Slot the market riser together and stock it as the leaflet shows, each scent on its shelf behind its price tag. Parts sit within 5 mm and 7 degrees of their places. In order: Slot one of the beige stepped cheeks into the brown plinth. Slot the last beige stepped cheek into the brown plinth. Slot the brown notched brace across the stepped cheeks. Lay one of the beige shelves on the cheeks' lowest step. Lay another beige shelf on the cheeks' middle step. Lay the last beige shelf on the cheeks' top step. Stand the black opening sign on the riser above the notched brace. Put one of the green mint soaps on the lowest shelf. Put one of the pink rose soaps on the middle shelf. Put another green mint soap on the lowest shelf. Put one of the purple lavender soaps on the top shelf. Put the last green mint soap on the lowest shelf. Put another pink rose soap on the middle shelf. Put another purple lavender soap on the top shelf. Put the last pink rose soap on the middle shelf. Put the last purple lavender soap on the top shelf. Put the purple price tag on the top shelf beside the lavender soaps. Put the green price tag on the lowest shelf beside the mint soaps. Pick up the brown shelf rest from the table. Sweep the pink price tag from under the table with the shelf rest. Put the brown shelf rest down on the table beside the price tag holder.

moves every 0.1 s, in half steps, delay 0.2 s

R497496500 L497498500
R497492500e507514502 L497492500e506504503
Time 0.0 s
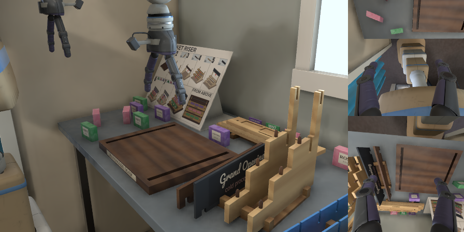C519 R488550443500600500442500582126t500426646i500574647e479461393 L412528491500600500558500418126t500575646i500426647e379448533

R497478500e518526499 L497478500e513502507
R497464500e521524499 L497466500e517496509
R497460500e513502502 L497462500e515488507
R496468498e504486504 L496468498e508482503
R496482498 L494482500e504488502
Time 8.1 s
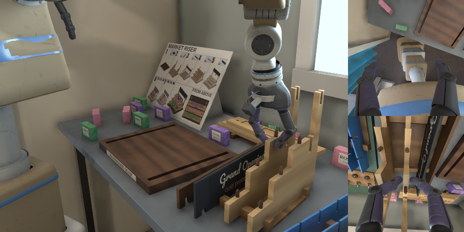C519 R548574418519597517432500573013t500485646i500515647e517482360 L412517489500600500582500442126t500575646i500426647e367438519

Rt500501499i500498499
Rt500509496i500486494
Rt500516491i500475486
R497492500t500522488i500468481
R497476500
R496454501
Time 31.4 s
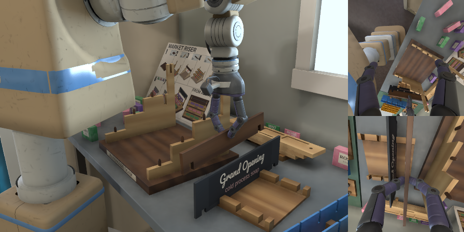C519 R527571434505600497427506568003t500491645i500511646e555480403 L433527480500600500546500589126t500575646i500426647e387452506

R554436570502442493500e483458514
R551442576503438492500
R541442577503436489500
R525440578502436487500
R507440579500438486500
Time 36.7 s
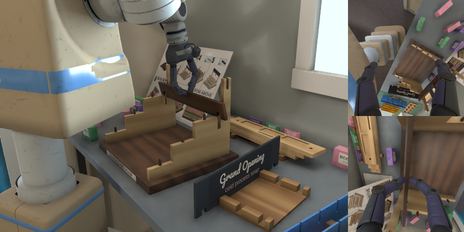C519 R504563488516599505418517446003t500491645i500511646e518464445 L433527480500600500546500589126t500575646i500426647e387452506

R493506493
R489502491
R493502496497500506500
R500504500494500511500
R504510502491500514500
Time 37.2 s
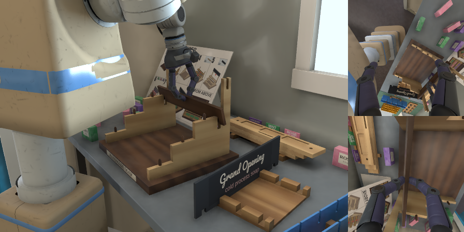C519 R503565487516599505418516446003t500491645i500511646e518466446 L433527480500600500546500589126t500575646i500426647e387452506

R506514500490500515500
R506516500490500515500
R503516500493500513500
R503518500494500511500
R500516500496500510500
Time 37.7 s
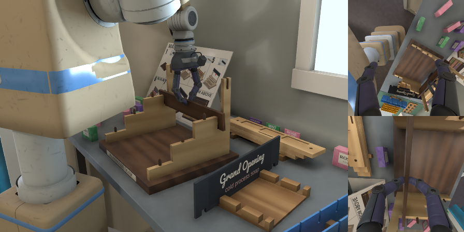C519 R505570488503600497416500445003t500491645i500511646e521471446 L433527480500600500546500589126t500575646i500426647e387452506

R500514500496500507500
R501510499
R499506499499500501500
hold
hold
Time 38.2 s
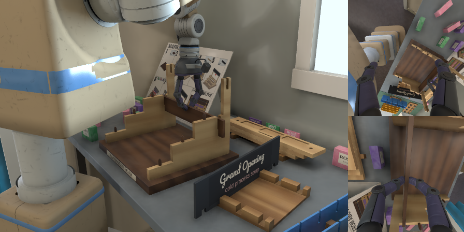C519 R505574489496600493417493445003t500491645i500511646e522476447 L433527480500600500546500589126t500575646i500426647e387452506

R500498497t500513494i500479489
Rt500504498i500492497
R499496499t500499500i500501500
Rt500497500i500503500
Rt500495500i500505500
R499494499t500482500i500517500
R499478499t500474501i500529500
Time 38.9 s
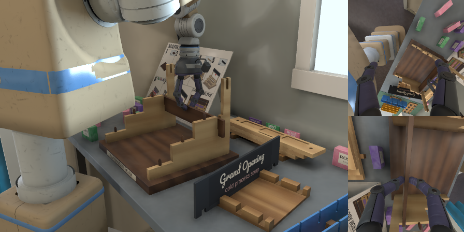C519 R505574489496600492417492445008t500489645i500513646e522476448 L433527480500600500546500589126t500575646i500426647e387452506

R502462496t500473500
R519450493t500482500
R540448492
R570482489501500499500i500503500
R594518485504500499500e546526475
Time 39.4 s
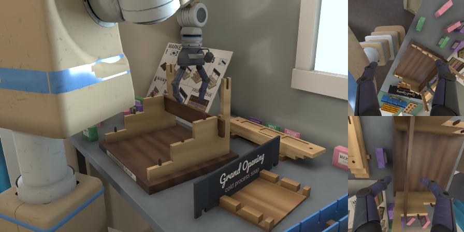C519 R508565488496600493417493445066t500458646i500541646e523471445 L433527480500600500546500589126t500575646i500426647e387452506

R605534482506500497500e551546476
R609538481e546550475
R605536482504500496500e534548481
R605538482504502496500e527548485
R604536484504502496500e517548492
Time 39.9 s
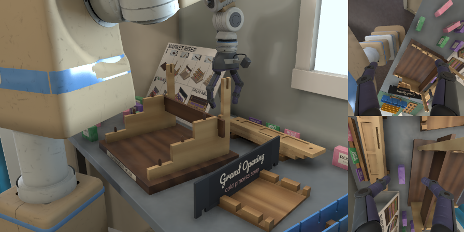C519 R535572485497600496417495445070t500457646i500543646e534477438 L433527480500600500546500589126t500575646i500426647e387452506

R602536485504500496500e508552500
R594538485504500496500e498558510
R574540487504500496500
R541540494
R513536499
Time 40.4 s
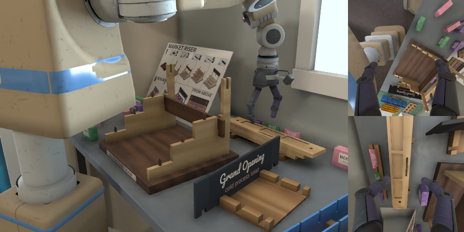C519 R563583481498600499416498446070t500457646i500543646e539490436 L434527480500600500546500589126t500575646i500426647e387452506

R497520500
R496504498
hold
hold
hold
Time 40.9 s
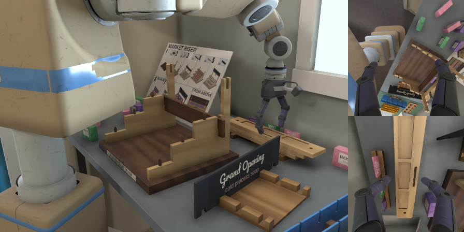C519 R567590480500600500416500445070t500457646i500543646e537498438 L433527480500600500546500589126t500575646i500426647e387452506

hold
R492496497
hold
R493494496
hold
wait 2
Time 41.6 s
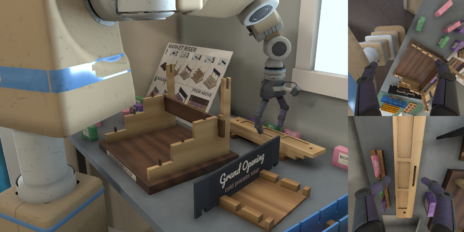C519 R566589481500600500416500445070t500457646i500543646e537497438 L433527480500600500546500589126t500575646i500426647e388452506

R494512497t500505500i500495500
R496526496
R496522496t500505500i500495500
R494512497t500505500i500495500
Rt500505500i500495500
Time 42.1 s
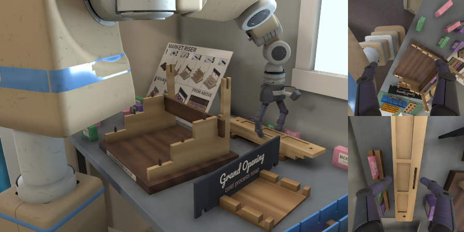C519 R566593480500600500416499445062t500461646i500539646e536500438 L433527480500600500546500589126t500575646i500426647e388452506

R496498496t500505500i500495500
Rt500499500i500499500
Rt500506499i500491499
Rt500512497i500481496
R496494496t500518496i500474494
R496476496
R494450497t500518496i500474493
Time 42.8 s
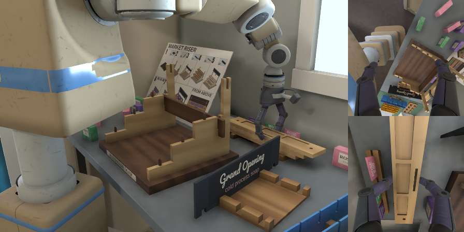C519 R566595481500600500416500445053t500465646i500535646e535502439 L433527480500600500546500589126t500575646i500426647e388452506

R494418497
R494392494
R490378496
R483370497
R468376495
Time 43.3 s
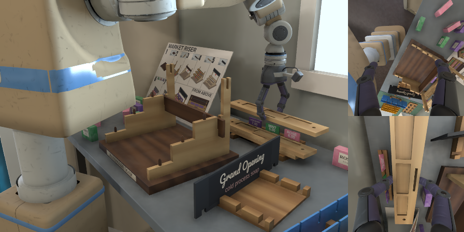C519 R566576481500600500416501445052t500465646i500534646e540490435 L433527480500600500546500589126t500575646i500426647e387452506

R449380493e489418480
R421404490e488420476
R394430488e485432478
R380448488e480442485
R373462486e479454492
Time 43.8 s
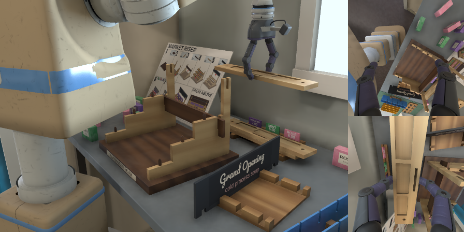C519 R553547480501600501416501445052t500465646i500534646e540467428 L433527480500600500546500589126t500575646i500426647e387452506

R372474485499502501500e477466500
R372484485e473470509
R367494480e471480519
R370504478e473494526
R370516475e470504538
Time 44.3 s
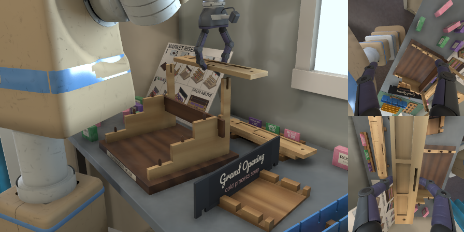C519 R520539476501600501416502446052t500465646i500534646e535455425 L433527480500600500546500589126t500575646i500426647e388452506

R375526473e464510546
R375536471e458516554
R382546469e451524558
R390558469e444534562
R400570471e442546564
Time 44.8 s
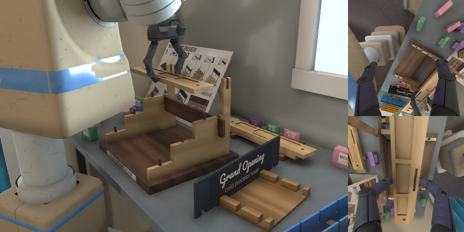C519 R486547469501600501416501446052t500465646i500534646e525455435 L433527480500600500546500589126t500575646i500426647e388452506

R425582477e451560558
R454592483e465570547
R473596490
R485594493
R493576496
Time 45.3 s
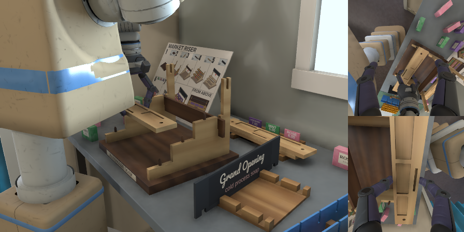C519 R466569464501600500416500446052t500465646i500534646e511468451 L433527481500600500546500589126t500575646i500426647e388452506

R500554497
R500528497
R500506497
R500498497500502500500
hold
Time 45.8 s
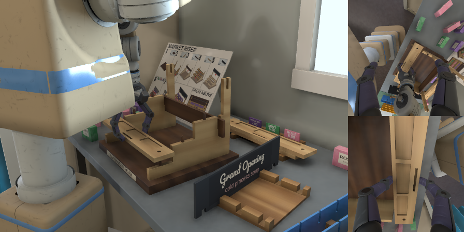C519 R465585463500600500416500446052t500465646i500534646e507483456 L433527480500600500546500589126t500575646i500426647e387452506

R500498500
R500502500
R499506499499500501500
R499506499
R499506499
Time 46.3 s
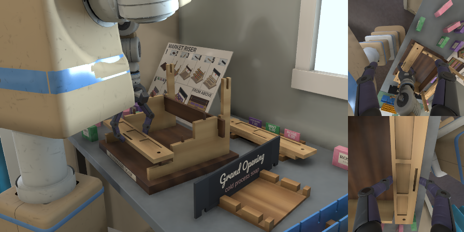C519 R465586463500600499415500447052t500465646i500534646e507484456 L433527480500600500546500589126t500575646i500426647e387452506

R499508499
R499508499
R500508497500500500500
R500510497
R499510499
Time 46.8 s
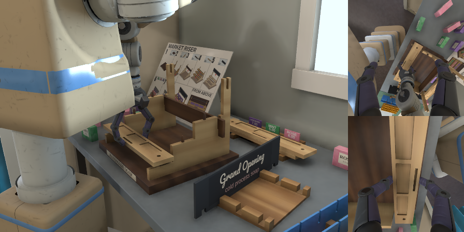C519 R465589464499600499415499447052t500465646i500534646e507486456 L433527480500600500546500589126t500575646i500426647e387452506

R499508499
R499506499
R499504499
hold
hold
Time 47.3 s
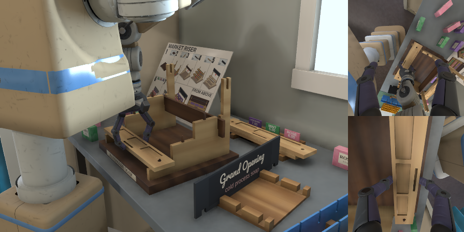C519 R465592464499600499415499447052t500465646i500534646e507489456 L433527480500600500546500589126t500575646i500426647e387452506

R497498497t500509499i500487498
Rt500501500i500499500
R496496498t500498500i500502500
Rt500496500i500504500
Rt500493500i500509500
R500494497t500493500
R500478497t500495500i500505500
R501458499t500499500i500502500
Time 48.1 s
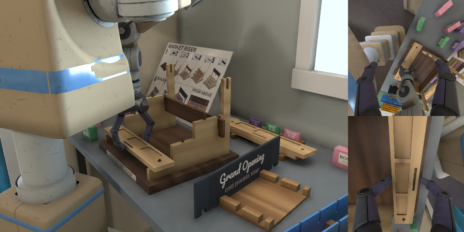C519 R464591464499600499415499447061t500460646i500538646e507489457 L433527480500600500546500589126t500575646i500426647e388452506

R508430500
R523412503
R551414510
R580422514
R600450520
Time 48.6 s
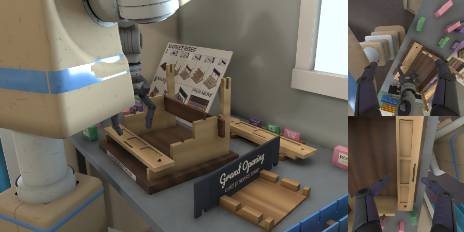C519 R467578464499600499415499447070t500456646i500543646e511478454 L433527481500600500546500589126t500575646i500426647e387452506

R613474522
R617490524
R620494524500498497500e550494454
R617494524e539492460
R614494524
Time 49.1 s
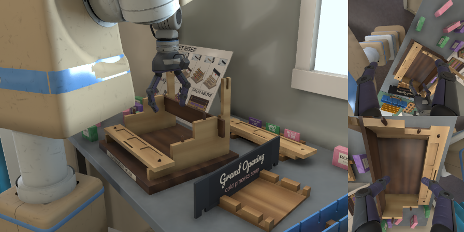C519 R494566470499600499415498447070t500456646i500543646e530470440 L433527480500600500546500589126t500575646i500426647e387452506

R613494525501500499500
R615494525
R615496525e516522490
R614500524e508528503
R607512522502500496500e500538517
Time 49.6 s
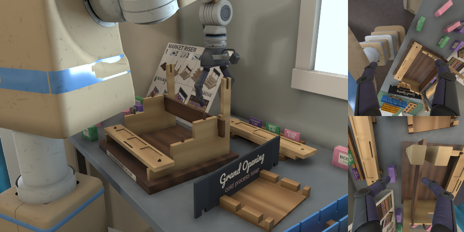C519 R527565477499600499416498446070t500456646i500543646e539470431 L433527480500600500546500589126t500575646i500426647e387452506

R599528522e491554531
R582550519e482564539
R562566515e471580545
R544580511
R523582506
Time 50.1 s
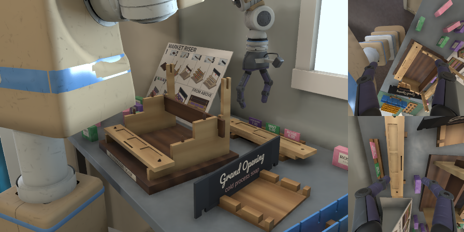C519 R555572483499600499416499446070t500456646i500543646e539482435 L433527480500600500546500589126t500575646i500426647e387452506

R508568503503498497500
R499550501
R494526500
hold
hold
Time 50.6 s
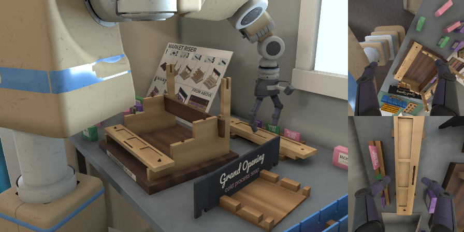C519 R563591485500600500416500445070t500456646i500543646e532500442 L433527480500600500546500589126t500575646i500426647e387452506

hold
R494512497t500505500i500495500
R494524497
R494522497t500505500i500495500
R494512497t500505500i500495500
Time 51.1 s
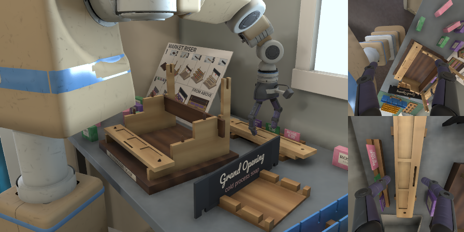C519 R563594486500600500416500445069t500457646i500542646e531502443 L433527480500600500546500589126t500575646i500426647e388452506

R493506496500500500500t500505500i500495500
Rt500505500i500495500
Rt500501500i500499500
Rt500506499i500491499
Rt500513497i500481496
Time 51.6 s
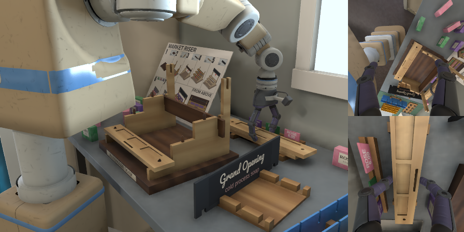C519 R563598486500600500416500445056t500464646i500536647e528507444 L433527480500600500546500589126t500575646i500426647e388452506

R496492496t500518495i500474493
R496474496t500517496
R494452494t500518496i500474493
R489422494
R485398493
R475382491
R462380489
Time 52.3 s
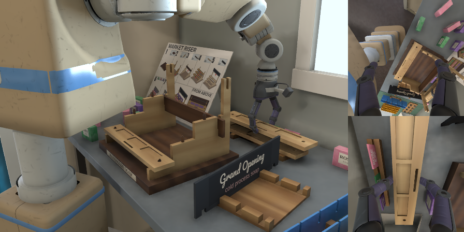C519 R563589486500600500416500445052t500466646i500535646e533498442 L433527480500600500546500589126t500575646i500426647e388452506

R447382488
R435390485e501418475
R422400486e488414479
R408408483e481422483
R397422480e475430485
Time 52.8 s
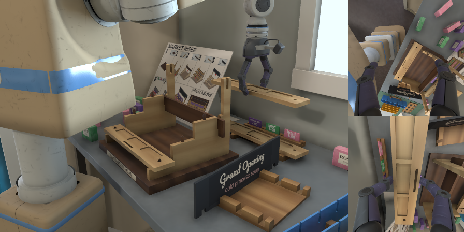C519 R552558484501600501416501445052t500466646i500535646e539474432 L433527480500600500546500589126t500575646i500426647e387452506

R389434479497502503500e471438489
R383448479e466448499
R376460480e466460505
R377476479e467476515
R379490481499502501500
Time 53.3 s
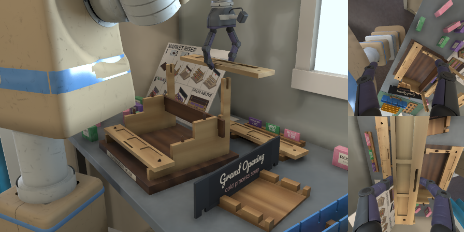C519 R525539480501600501416501446052t500466646i500535646e534456427 L433527480500600500546500589126t500575646i500426647e387452506

R383508482
R391528482
R407552484
R422572486
R445582489
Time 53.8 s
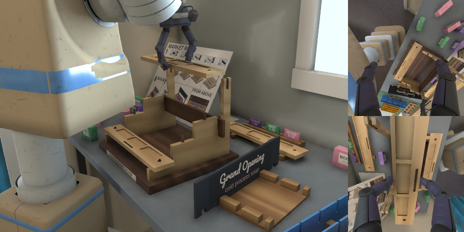C519 R495539475501600501415501447052t500466646i500535646e525453433 L433527480500600500546500589126t500575646i500426647e388452506

R462586492e482552542
R475588494e489564538
R483586494
R492570494
R497550497
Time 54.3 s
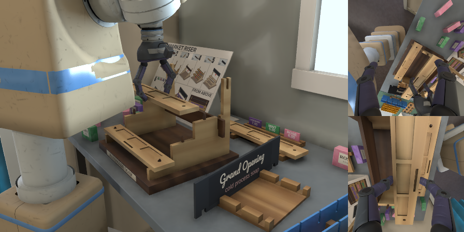C519 R481562473500600500415500447052t500466646i500535646e520467446 L433527480500600500546500589126t500575646i500426647e388452506

R497524497
R500504497
hold
hold
hold
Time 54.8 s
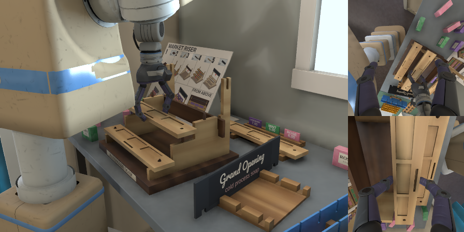C519 R480574473500600500415500447052t500466646i500535646e519476449 L433527480500600500546500589126t500575646i500426647e387452506

hold
R500498500
R503498500
hold
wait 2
R499502499499500501500
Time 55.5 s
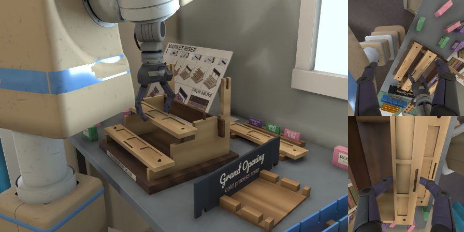C519 R481574473500600500415500447052t500466646i500535646e520476449 L433527480500600500546500589126t500575646i500426647e387452506

R497506500
R499508499497500500500
R497506497
R497506497500500500500
R499508499
R500510497
